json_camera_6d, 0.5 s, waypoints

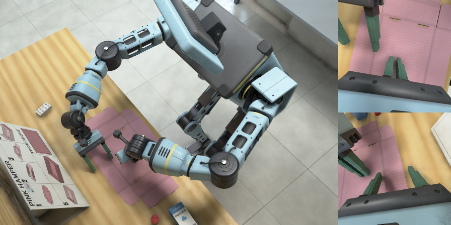R -268 198 1439, 47 82 34, -79 56 -26, 72. L -175 170 1460, -32 23 92, 78 -48 39, 9. Base. Camera 2146, 0 -53 -85
{"right": {"position": [-0.268, 0.198, 1.439], "rotation": [0.398, 0.147, -0.905, -0.790, 0.556, -0.257], "gripper": 0.072}, "left": {"position": [-0.175, 0.170, 1.460], "rotation": [-0.534, -0.845, 0.029, 0.783, -0.482, 0.393], "gripper": 0.009}, "base": [0.000, 0.000, 0.000]}

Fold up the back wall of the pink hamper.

{"right": {"position": [-0.268, 0.201, 1.446], "rotation": [0.397, 0.147, -0.906, -0.791, 0.556, -0.256], "gripper": 0.072}, "left": {"position": [-0.176, 0.172, 1.464], "rotation": [-0.533, -0.845, 0.029, 0.784, -0.481, 0.394], "gripper": 0.009}, "base": [0.000, 0.000, 0.000]}
